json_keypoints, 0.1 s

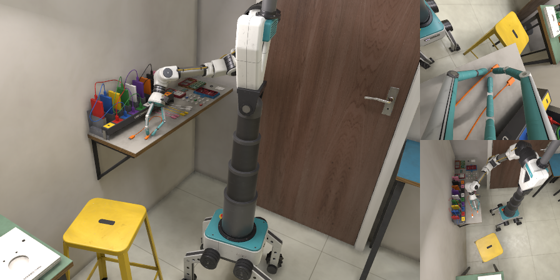R 491 -19 837, -4 62 -78, 90 37 24, 15, tips 0 -14 200, 12 7 199, -13 7 200. Base. Camera -279 1321 1737, 27 -81 -52, -94 -34 4
{"arm": {"points": [496.7, -93.7, 930.8, 475.5, -25.6, 832.7, 507.2, -12.5, 841.4], "thumb": [0.0, -13.8, 199.9], "index": [12.2, 6.7, 199.5], "middle": [-12.5, 7.3, 199.7]}, "base": [0.0, 0.0, 0.000]}

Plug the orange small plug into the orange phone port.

{"arm": {"points": [491.2, -103.5, 920.0, 474.7, -23.7, 830.2, 505.5, -11.4, 842.5], "thumb": [0.0, -13.7, 199.9], "index": [12.5, 6.8, 199.6], "middle": [-12.6, 6.7, 199.8]}, "base": [-0.1, -0.2, 0.000]}
